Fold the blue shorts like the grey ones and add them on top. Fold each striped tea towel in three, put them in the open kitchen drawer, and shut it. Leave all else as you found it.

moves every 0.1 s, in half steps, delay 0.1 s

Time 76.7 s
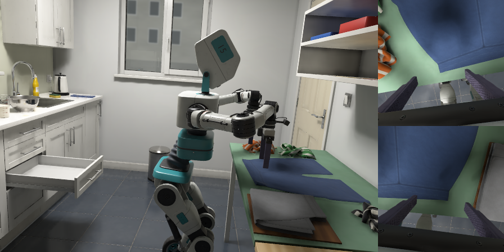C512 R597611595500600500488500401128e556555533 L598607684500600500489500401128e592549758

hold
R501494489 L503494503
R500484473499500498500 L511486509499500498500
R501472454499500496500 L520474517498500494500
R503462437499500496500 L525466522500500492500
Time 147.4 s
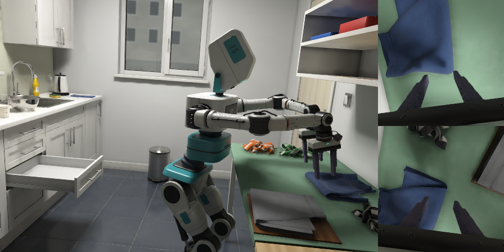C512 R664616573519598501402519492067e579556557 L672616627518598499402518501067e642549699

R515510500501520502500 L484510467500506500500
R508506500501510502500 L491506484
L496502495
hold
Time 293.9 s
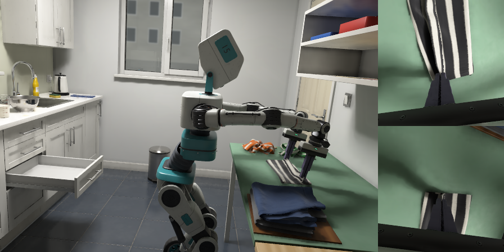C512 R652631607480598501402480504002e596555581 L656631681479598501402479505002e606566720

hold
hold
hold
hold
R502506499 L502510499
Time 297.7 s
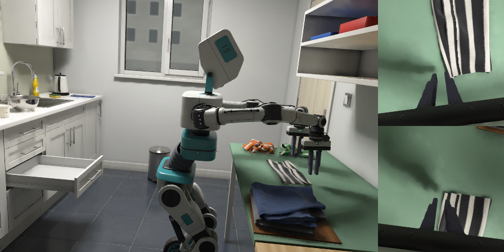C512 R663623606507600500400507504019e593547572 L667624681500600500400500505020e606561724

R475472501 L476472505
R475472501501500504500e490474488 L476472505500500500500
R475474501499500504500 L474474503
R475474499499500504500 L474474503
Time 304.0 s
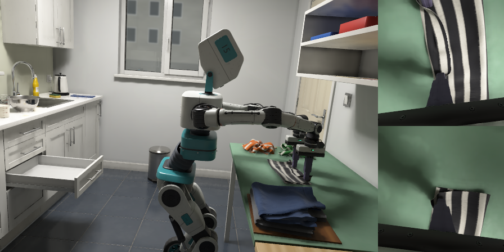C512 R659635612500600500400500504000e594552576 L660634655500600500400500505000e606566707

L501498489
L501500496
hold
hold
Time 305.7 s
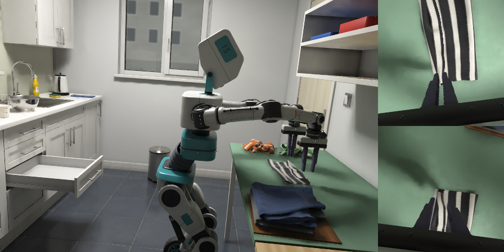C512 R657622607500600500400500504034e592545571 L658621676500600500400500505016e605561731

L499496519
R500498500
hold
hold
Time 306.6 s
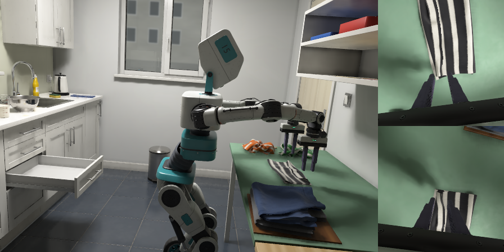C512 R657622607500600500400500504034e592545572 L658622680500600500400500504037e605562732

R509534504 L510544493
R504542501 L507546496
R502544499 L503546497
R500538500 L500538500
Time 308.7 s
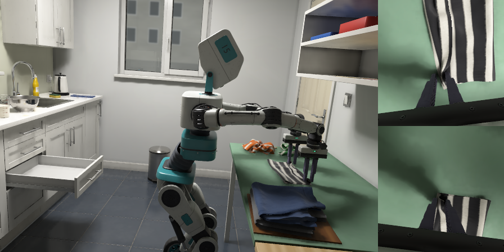C512 R660635608500600500400500504018e594552574 L664636678500600500400500504018e605568726

R504498499 L504488499
hold
hold
R500500500
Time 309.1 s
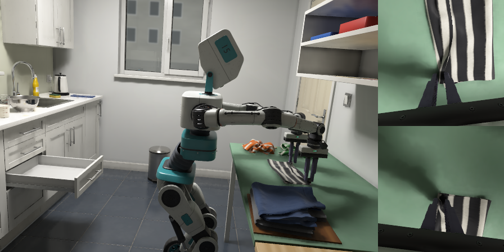C512 R660634607500600500400500504018e594553575 L664634678500600500400500505018e605567725

hold
R500500500500500500497 L500502500500500500497
L500506500
R500500500500500500491 L502510499
L502508499
L502502499500500500492
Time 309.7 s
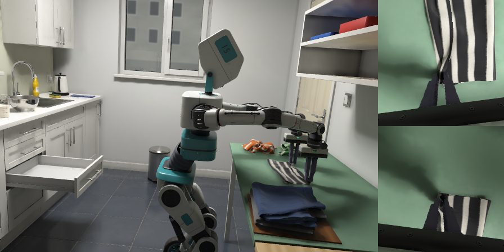C512 R660634607500600500400500504008e594553575 L665636678500600500400500505015e605568725

L500500500500500500492
hold
R502500499500500500495
hold
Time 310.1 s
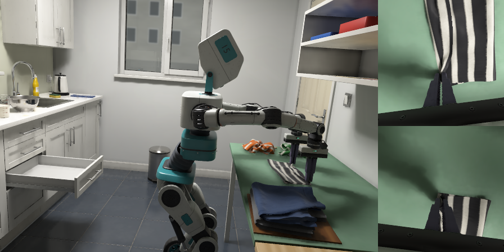C512 R660634607500600500400500504002e594553575 L665635678500600500400500505006e605568725

hold
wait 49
R498496501 L499496502
R496490499 L497490503
R496484499 L495484504
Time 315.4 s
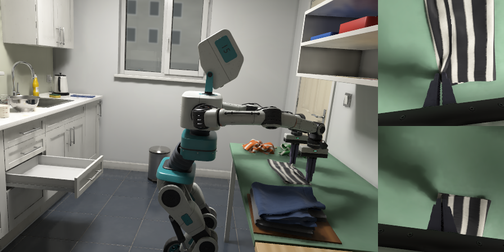C512 R660634607500600500400500504002e594552574 L664635679500600500400500505005e605568725

R493482498 L493480504500500500495
R491482498 L493478504
R491482498 L493478504
R491480498 L493478504
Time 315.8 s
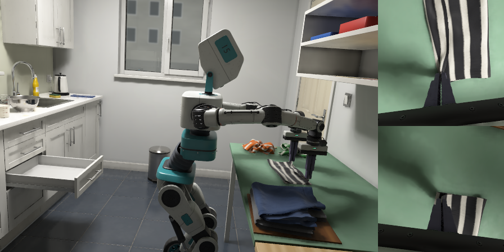C512 R659630607500600500400500504002e593549572 L663631679500600500400500504002e605566728

R493480498 L493480504e499482511
R494486500 L495482504e497484511
R496490499 L495488504
R498494499 L499494502
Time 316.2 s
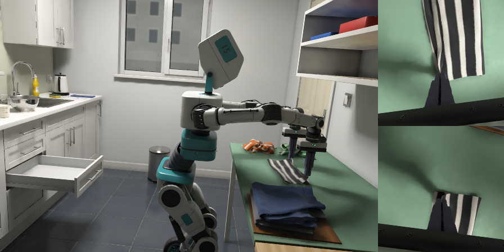C512 R657626607500600500400500504002e592547570 L662626680500600500400500504002e605563730

hold
hold
hold
hold
R504502501 L502502499
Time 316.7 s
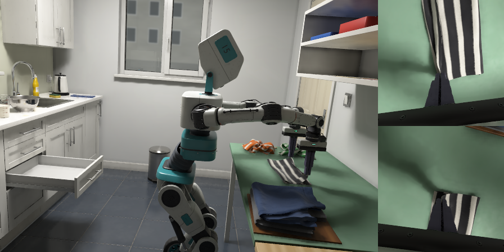C512 R657626607500600500400500504002e592547570 L662626680500600500400500504002e605563730

R508504500501500502500 L504504501501500502500
R510508499 L509508502501500504500
R512510497501500502500 L511510501500500506500
R515510496499500502500 L513510502500500506500
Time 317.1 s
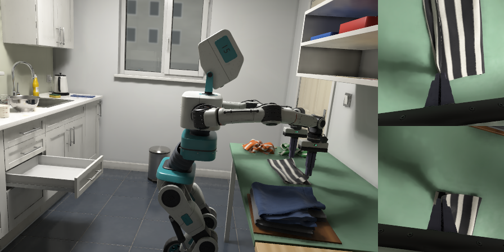C512 R659627606499600501400499504002e593549573 L663627681497600500400497504002e606564726

R516510497499500502500 L513510502501500504500
R516510497 L513510502501500504500
R513512496501500502500 L511510503501500504500
R513512496 L510512499501500504500
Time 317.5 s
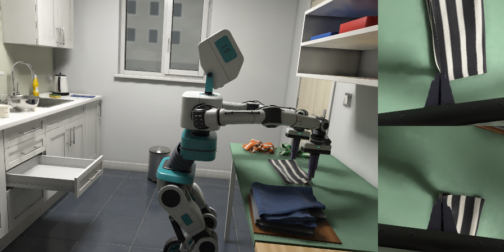C512 R662629606497600501400497504002e595552578 L666630681493600500400493504002e606564720

R512514497499500502500 L510516499502500506500
R510516497 L509516502502500506500
R510516499 L509516502501500504500
R508512498 L508512500501500502500
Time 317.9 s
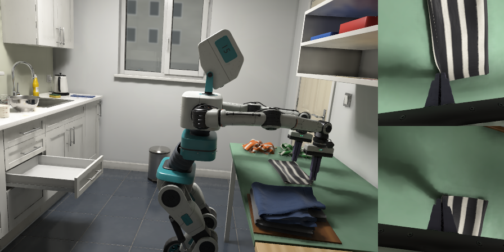C512 R665633605496600500400496504002e596556583 L668633681489599500401489504002e606565711

R506510498 L504510501501500502500
hold
R502502499501500502500 L501502502
hold
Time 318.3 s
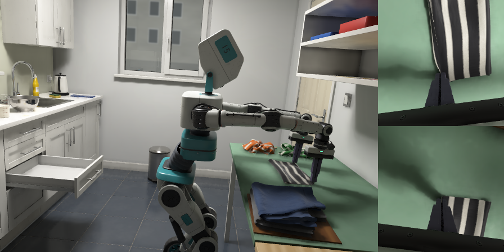C512 R666634605495600501400495504002e597558585 L668634681488599500401488505002e606565707

hold
hold
hold
hold
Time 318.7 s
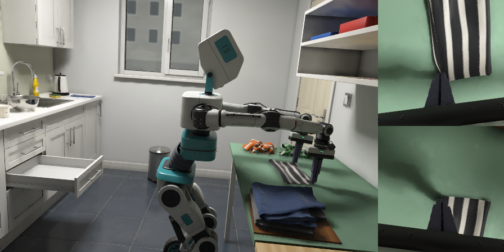C512 R666634605495600501400495504002e597558585 L668634681489599500401489504002e606565707

hold
R494498500 L496498501
R488494501 L488494501
R488494501 L486496502501500502500
R488498501 L485500500
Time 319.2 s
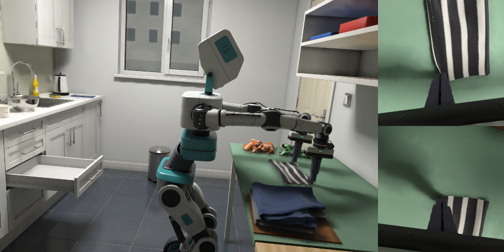C512 R664633606495600500400495504002e596556582 L667633681488599500401488504002e606565712

R490504501 L489506499
R494508502 L492510500
R496506501 L494508500
hold
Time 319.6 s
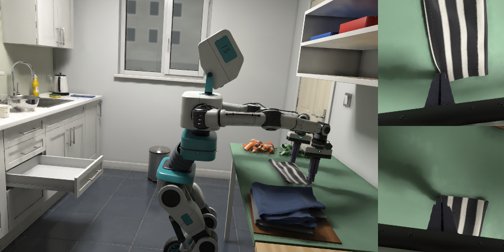C512 R662634606495600501400495504002e596556580 L665635681488599500401488504002e606566715

hold
hold
R506500498499500498510 L504502499499500498510
R510500499499500496516 L508502500499500496516
R510500499499500496500 L510502499
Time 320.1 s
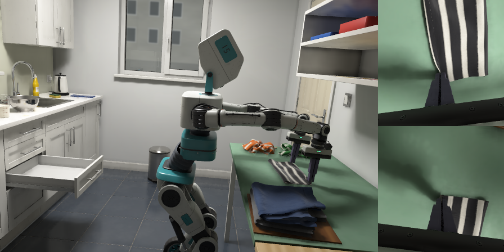C512 R663634606496600500400496504002e596556580 L665635681489599500401489504002e606567716

R510502499499500496500 L510502499501500498500
hold
hold
L500498500499500498500
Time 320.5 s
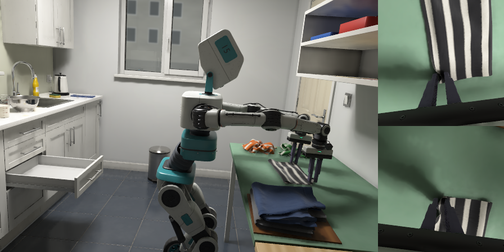C512 R664634605498600500400498504018e596556580 L667635681491600500401491504018e606566714

hold
hold
hold
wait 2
R510500499501500496500 L510502499499500496500
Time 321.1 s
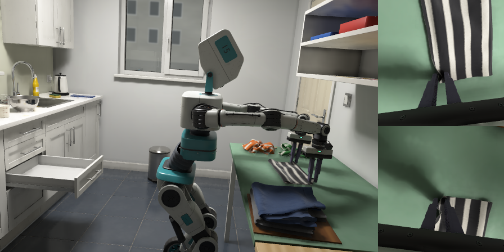C512 R664634606498600500400498504018e596556580 L667635681491600500400491504018e606566715

R520500498500500492500 L520502498499500490500
R529500498501500487500 L530502497500500485500
R533498499500500485500 L537498498499500484500
R526488497498496486500 L529488500499496488500
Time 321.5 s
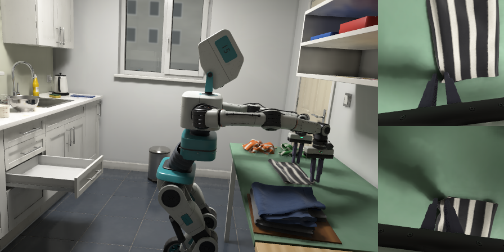C512 R669634605505600500400505504018e596556580 L672635681499600500400499504018e606567716

R515478496499492488500 L518476503500492492500
R507470494500490492500e493470481 L508466506500490494500
R500466494499488496500e492470486 L502462506499488496500
R493466496498488499500 L495466506499486498500
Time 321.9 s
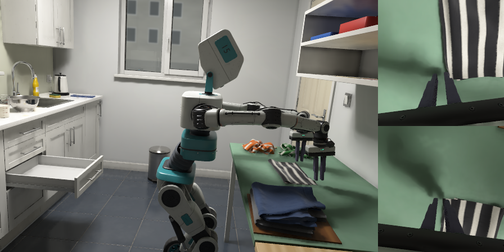C512 R672629604513599500401513498018e594550576 L675629681506600500400506498018e606564719

R487468498498486501500 L489468505499486498500
R479470498499486502500 L483470507500486500500
R472474498500486506500 L477472509499486504500e499484525
R470474498500484506500 L474474505499486504500e498484521
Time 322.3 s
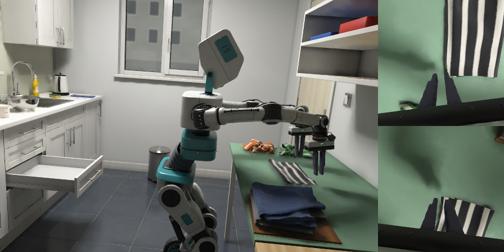C512 R668622604512599500401512488018e592546572 L673623683506600500401506487018e606561724

R472474498500484506500 L477474507499486504500e497488520
R470474496500486506500 L475476507499486504500e496488522
R470474498500486506500 L477474507499484504500
R470474498498484507500 L475474507501484504500
